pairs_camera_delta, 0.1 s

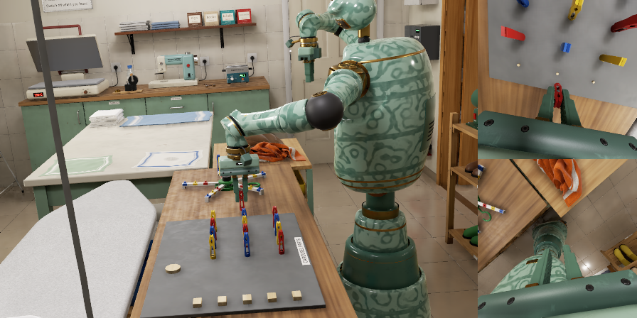R 268 -304 2045, 7 96 27, 44 -27 86, 21. L 7 110 1554, 6 97 25, -100 7 -1, 12. Base. Camera 598, -7 -96 -27

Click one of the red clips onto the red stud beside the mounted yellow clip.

R: position x=+0 y=+0 z=+1 | L: position x=-9 y=-27 z=+47 rotation rx=+0.1 ry=+0.9 rz=+0.2 grip=-12 | base forward=+0 left=+0 turn_left=+0.0
